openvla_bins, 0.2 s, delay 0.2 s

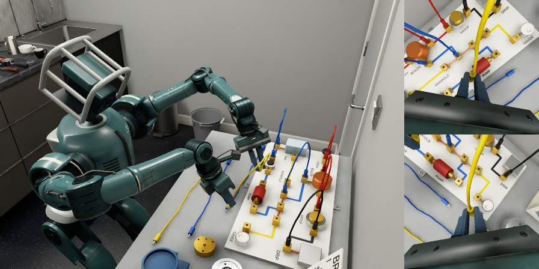R 82 199 1019, 44 74 51, 47 29 -83, 12. L 195 108 1156, 30 93 22, -93 34 -13, 12. Base. Camera 844, -2 -84 -54

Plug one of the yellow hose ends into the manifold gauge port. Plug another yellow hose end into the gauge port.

137 133 127 144 150 117 0 136 149 103 102 118 118 0 128 128 128
